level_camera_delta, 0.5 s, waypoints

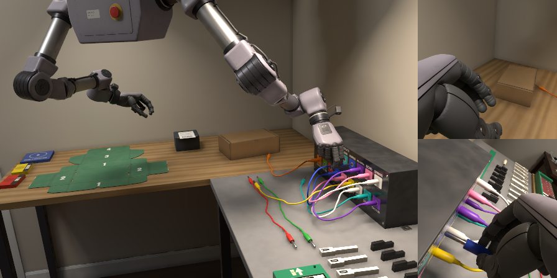R 382 458 1148, 10 99 1, 11 0 -99, 6, tips 15 39 122, 22 61 125, 5 59 124, -12 43 56, -28 40 51. L -278 344 1554, 63 75 -20, -51 21 -83, 22, tips 15 -28 124, 22 -65 125, 5 -66 125, -11 -40 66, -27 -38 59. Base. Camera 596, -2 29 96, 100 6 0

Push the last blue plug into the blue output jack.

R506500501500500500494t504525488i499483493m500487494r500500500l500499500 L500500500500500500501t500500501i500500500m500499499r500500500l500500500
